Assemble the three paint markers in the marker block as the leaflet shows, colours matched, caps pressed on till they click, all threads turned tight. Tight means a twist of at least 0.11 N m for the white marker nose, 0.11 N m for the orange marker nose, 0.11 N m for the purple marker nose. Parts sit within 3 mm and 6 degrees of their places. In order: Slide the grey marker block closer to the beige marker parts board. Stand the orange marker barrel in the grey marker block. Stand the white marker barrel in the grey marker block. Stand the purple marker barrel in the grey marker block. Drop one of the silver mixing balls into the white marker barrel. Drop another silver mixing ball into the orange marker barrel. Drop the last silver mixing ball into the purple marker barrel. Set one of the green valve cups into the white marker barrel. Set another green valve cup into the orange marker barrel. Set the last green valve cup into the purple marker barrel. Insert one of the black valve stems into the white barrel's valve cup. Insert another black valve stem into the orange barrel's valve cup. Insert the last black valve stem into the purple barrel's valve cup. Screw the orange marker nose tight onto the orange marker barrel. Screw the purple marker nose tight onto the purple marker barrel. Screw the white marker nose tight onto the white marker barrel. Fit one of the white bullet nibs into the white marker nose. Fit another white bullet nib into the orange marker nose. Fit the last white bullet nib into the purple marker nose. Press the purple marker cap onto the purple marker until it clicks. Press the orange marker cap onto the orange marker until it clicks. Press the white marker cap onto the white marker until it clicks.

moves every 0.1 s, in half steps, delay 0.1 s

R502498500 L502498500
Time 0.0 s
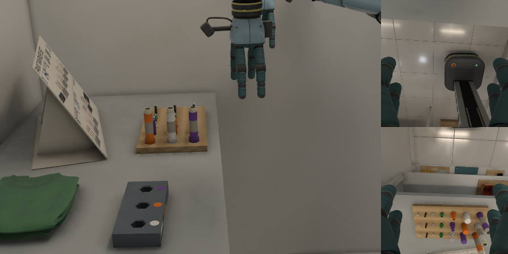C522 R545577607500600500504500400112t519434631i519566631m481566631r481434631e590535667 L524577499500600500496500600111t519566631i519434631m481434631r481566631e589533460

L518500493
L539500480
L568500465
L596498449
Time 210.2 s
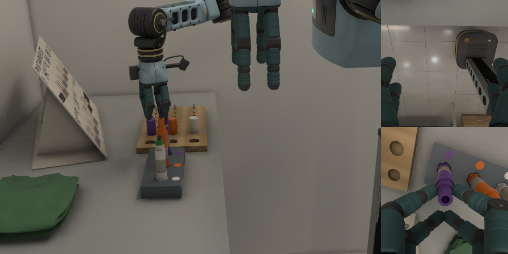C522 R472606539501600500529500404015t519485631i519516631m481505629r481493629e519551600 L519547420500600500501500600111t519566631i519434631m481434631r481566631e576526382

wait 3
Rt500504498i500492497m500496498r500504498
Rt500499500i500499500m500501500r500501500
Rt500498500i500502500m500502500r500498500
Rt500496500i500504500m500504500r500496500
Rt500490500i500510500m500514501r500487501
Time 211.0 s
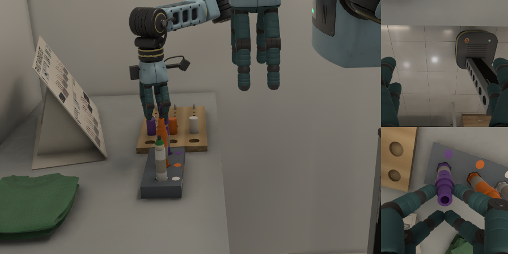C522 R473606539500600500528500404018t519483631i519517631m481507629r481492629e519551600 L519547420500600500501500600111t519566631i519434631m481434631r481566631e576526382

Rm500515501r500486501
Rt500496500i500504499m500513501r500488501
Rr500493501
R502498500500486500500i500499500r500496501
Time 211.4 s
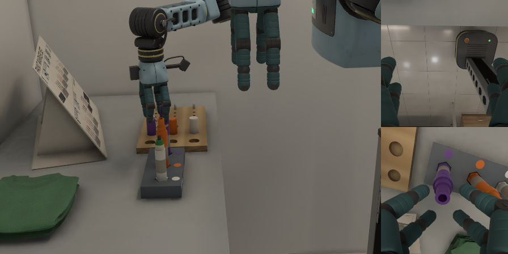C522 R473606539500600500528500404035t519474631i519526631m481520630r481480630e519551600 L519547420500600500501500600111t519566631i519434631m481434631r481566631e576526382

R504494496500458500500m500502500
R509490491500422500500
R515490486500388500500
R519492486498364500500
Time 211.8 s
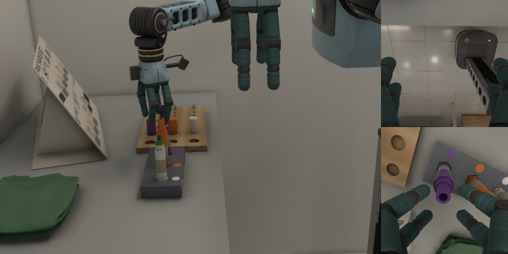C522 R473605538500600500545500411033t519475631i519525631m481524631r481476631e519550599 L519547420500600500501500600111t519566631i519434631m481434631r481566631e576526382

R523494488498352498500
R525496493498348500500
R528498497500346500500
R528500501500346500500
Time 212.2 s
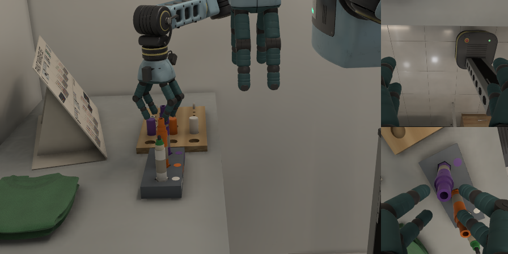C522 R476604536500600500594500466033t519475631i519525631m481524631r481476631e518548600 L519547420500600500501500600111t519566631i519434631m481434631r481566631e576526382

R527498505500346500500
R523498512500346500500
R522498516498346500500
R518500520498346500500e506478521
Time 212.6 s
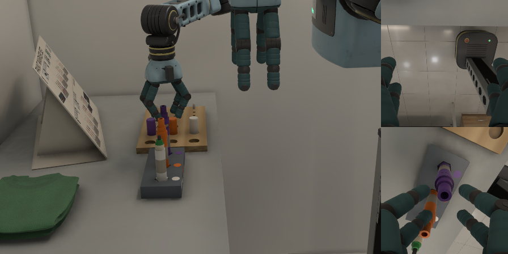C522 R480604536500600500588500548033t519475631i519525631m481524631r481476631e519545602 L519547420500600500501500600111t519566631i519434631m481434631r481566631e576526382

R515500525498346500500
R511500525500344500500
R505498526500344500500
R499498526500344500500
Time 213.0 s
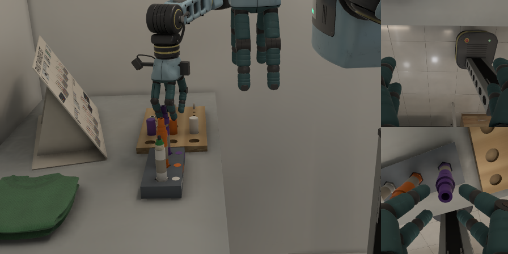C522 R482604540500600500523500597033t519475631i519525631m481524631r481476631e520542606 L519547420500600500501500600111t519566631i519434631m481434631r481566631e576527382

R492498525500346500500
R488500523500346500500
R486500519500346500500
R481504516500346500500
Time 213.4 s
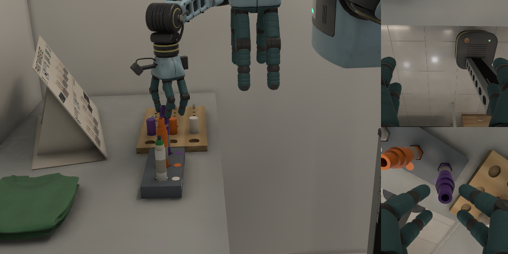C522 R481604543500600500442500582033t519475631i519525631m481524631r481476631e521540608 L519547420500600500501500600111t519566631i519434631m481434631r481566631e576527382

R479512510500346500500
R480520506500354500500
R482524502500372500500
R488520499500404500500
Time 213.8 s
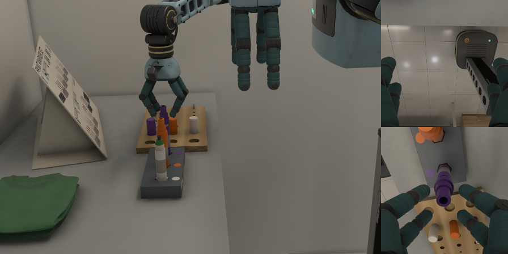C522 R478606545500600500401500512033t519475631i519525631m481524631r481476631e520539608 L519547420500600500501500600111t519566631i519434631m481434631r481566631e576527382

hold
R498506500498474500500
hold
R502500502
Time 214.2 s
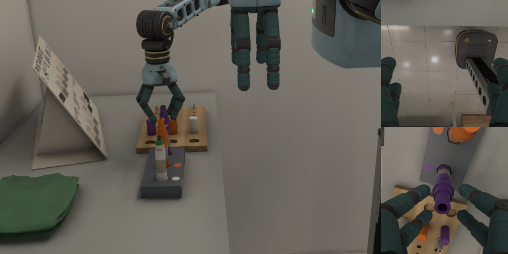C522 R476609545500600500404501471033t519475631i519525631m481524631r481476631e519540606 L519547420500600500501500600111t519566631i519434631m481434631r481566631e576527382

hold
Rt500506500i500494500m500495501r500506500
Rt500512500i500488500m500489501r500511500
R502498504t500508500i500491500m500492500r500508500
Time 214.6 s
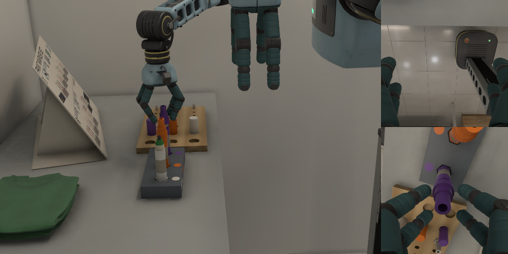C522 R476609545501600500405500470028t519479631i519522631m481522631r481478631e520540606 L519547420500600500501500600111t519566631i519434631m481434631r481566631e576527382

Rt500506498i500490497m500490497r500510497
Rt500514493i500476488m500480490r500520490
Rt500522488i500464479m500470482r500530481
R502500502500506500500t500523488i500464478r500526483
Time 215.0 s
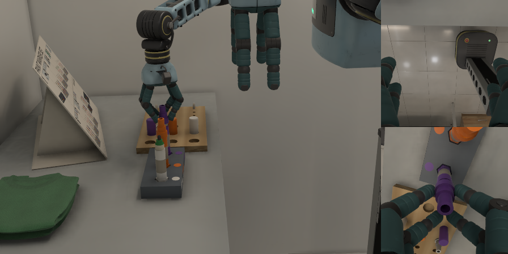C522 R476609545501600500405500470019t519482631i519518631m481506627r481494627e520540606 L519547420500600500501500600111t519566631i519434631m481434631r481566631e576527382

R506500503500528500500t500525488i500463478m500478486r500522486
R511500505500560500500t500519493i500470485m500485492r500515492
R519500506500598500500t500512496i500479491m500493497r500507497
R524500504502628500500t500513496i500478491m500492497r500508497e507502509
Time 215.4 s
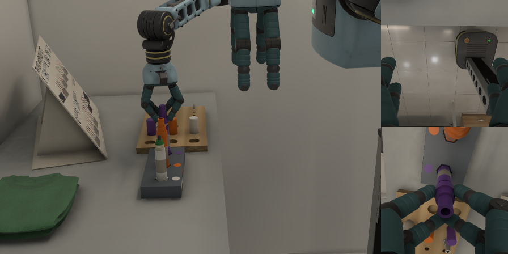C522 R476609545500600500401500487018t519483630i519517631m481506626r481495626e520540607 L519547420500600500501500600111t519566631i519434631m481434631r481566631e576527382

R526500497502644500500t500516494i500474488m500488494r500512494
R525500491502652500500t500519492i500471485m500484491r500515491
R523500486500656500500t500521491i500468483m500481489r500518489
R520500482500658500500t500523489i500465480m500479487r500521487
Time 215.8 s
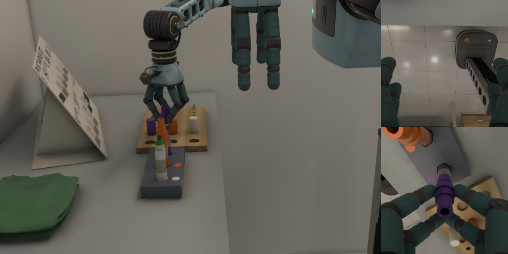C522 R480609545500600500420500560018t519483630i519517631m481506627r481495627e521541608 L519547420500600500501500600111t519566631i519434631m481434631r481566631e576527382

R516500480500658500500t500524488i500463478m500478485r500522485
R512498477500658500500
R506498475500658500500
R499498474500658500500
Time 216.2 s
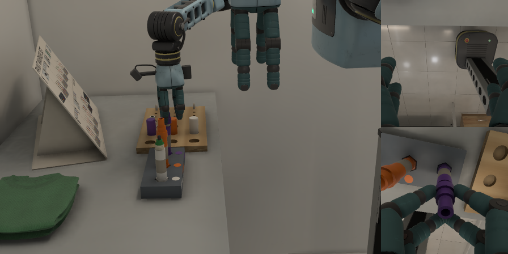C522 R482609541500600500493500600017t519484630i519517631m481505627r481495626e521543607 L519547420500600500501500600111t519566631i519434631m481434631r481566631e576527382

R494500477500658500500
R490500477500658500500
R484500481500658500500
R481500486500658500500
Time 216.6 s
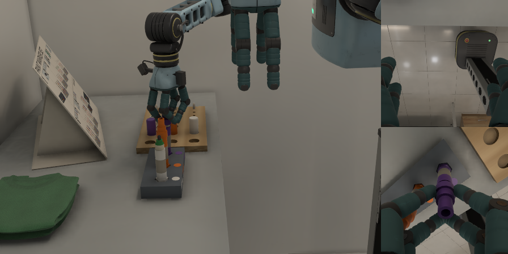C522 R481609537501600500571500570017t519484630i519517631m481505627r481495626e520547604 L519547420500600500501500600111t519566631i519434631m481434631r481566631e576527382

R477500492500658500500
R478500496502656500500
R476500504502656500500
R477500508502656500500e499510488
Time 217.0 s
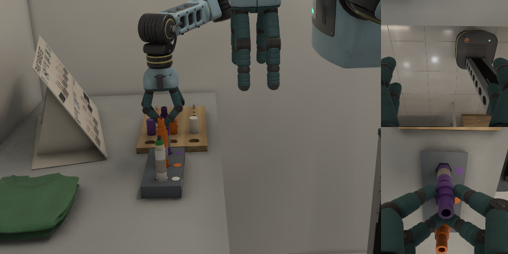C522 R477609536501600500600499492017t519484630i519517631m481505627r481495626e519550600 L519547420500600500501500600111t519566631i519434631m481434631r481566631e576527382

R479500514500658502500
R482500518500656502500
R488500519500638502500
R494500519500616500500
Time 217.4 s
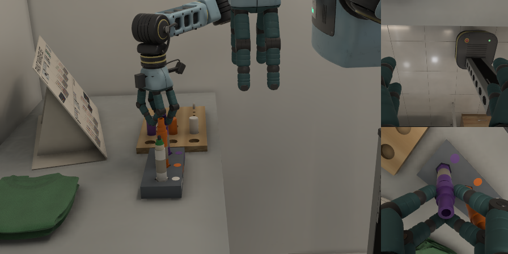C522 R474609538500600500560500420017t519484630i519517631m481505627r481495626e519552599 L519547420500600500501500600111t519566631i519434631m481434631r481566631e576526382

R499498514500576500500
R501498508500542500500
hold
Rt500518493i500469484m500485491r500515491
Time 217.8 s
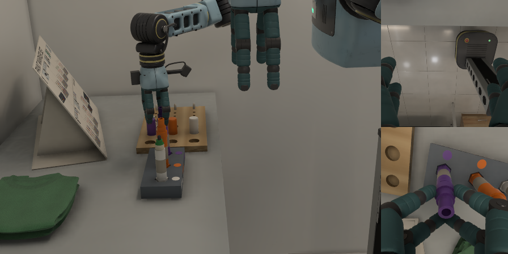C522 R473609539500600500522500402017t519484630i519517631m481505627r481495626e520553600 L519547420500600500501500600111t519566631i519434631m481434631r481566631e576526382

Rt500511496i500478490m500493496r500507496
Rt500510497i500481492m500496498r500505498
R502500502t500505499i500490497m500497499r500503499
Rt500501500i500499500m500499500r500501500
Rt500499499i500502500m500501500r500499500
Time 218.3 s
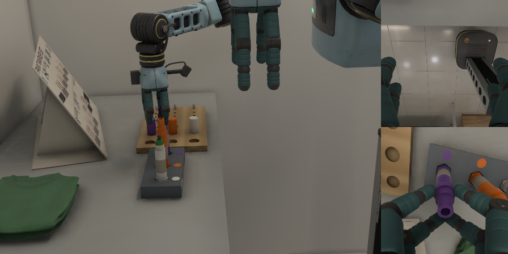C522 R473609539500600500520500402019t519483631i519518631m481507627r481494627e520553600 L519547420500600500501500600111t519566631i519434631m481434631r481566631e576526382

Rt500497500i500504500m500503500r500497500
Rt500493499i500506499m500510501r500489501
Rt500492500i500506499m500513502r500487502
Rt500496501i500503500m500512503r500487503
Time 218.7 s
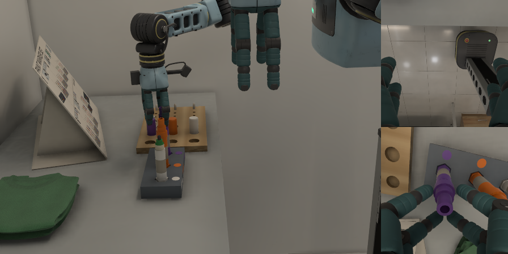C522 R473609539500600500521500402030t519478630i519523631m481513628r481488628e520553600 L519547420500600500501500600111t519566631i519434631m481434631r481566631e576526382

Rm500509502r500491502
R504492500500484500500i500499500
R506478495500458500500t500501500r500496501
R507470491500420500500
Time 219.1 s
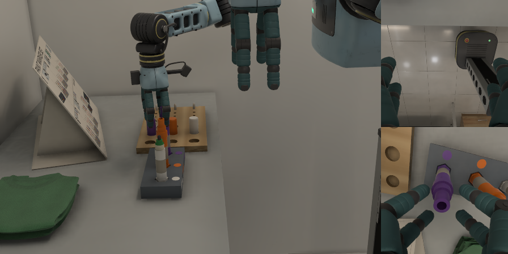C522 R473609539500600500524500403034t519475631i519525631m481523630r481478630e520553600 L519547420500600500501500600111t519566631i519434631m481434631r481566631e576526382

R511470487500386500500
R517478484500362500500
R521486486498350500500
R523494492498346500500
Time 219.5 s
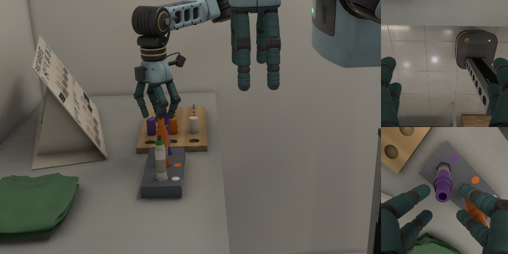C522 R474605537500600500575500434033t519475631i519525631m481524631r481476631e519550599 L519547420500600500501500600111t519566631i519434631m481434631r481566631e576526382

R526498495498344500500m500501501
R526500501500344500500
R527498505500344500500
R525498512500344500500
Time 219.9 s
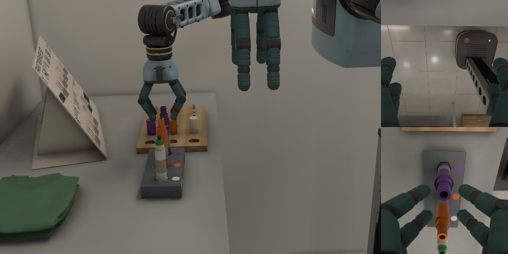C522 R478604536500600500599500512033t519475631i519525631m481525631r481476631e519548601 L519547420500600500501500600111t519566631i519434631m481434631r481566631e576526382

R524498516500344500500
R518500520500344500500
R515500525500344500500
R511500525500342500500
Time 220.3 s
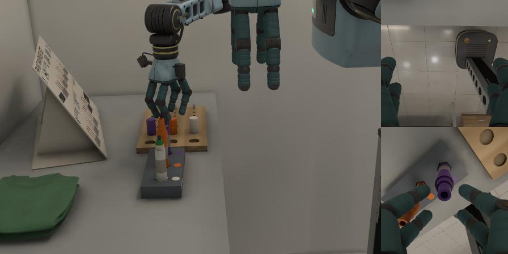C522 R481604538500600500556500583033t519476631i519525631m481525631r481476631e520545604 L519547420500600500501500600111t519566631i519434631m481434631r481566631e576526382

R505498528500342500500
R501500526500342500500
R494498525500344500500
R490498523500344500500
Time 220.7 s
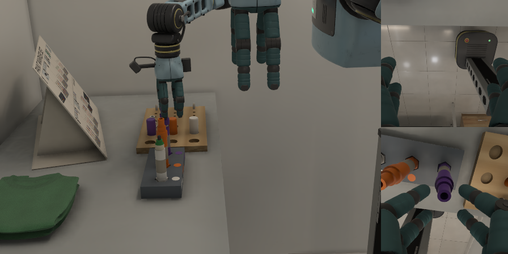C522 R482604542500600500474500596033t519476631i519525631m481525631r481476631e521543607 L519547420500600500501500600111t519566631i519434631m481434631r481566631e576526382

R486498519500344500500
R481504516500344500500
R477514510500344500500
R479524506500354498500
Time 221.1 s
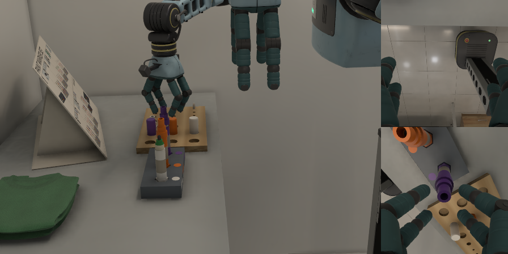C522 R479605545500600500410500544033t519476631i519525631m481525631r481476631e521540608 L519547420500600500501500600111t519566631i519434631m481434631r481566631e576526382

R482528504500370500500
R488524501498404500500
R494516501500442500500
hold
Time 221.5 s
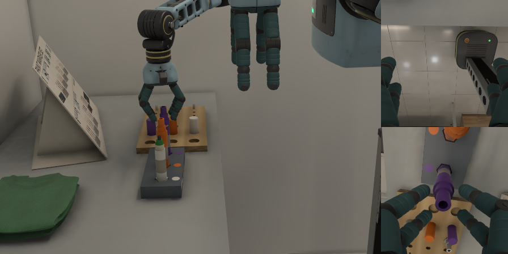C522 R476609545500600500402500478033t519476631i519525631m481525631r481476631e520541607 L519547420500600500501500600111t519566631i519434631m481434631r481566631e576526382

hold
hold
hold
Rt500506500i500495500m500493500r500505500
Rt500512500i500489500m500488500r500512500
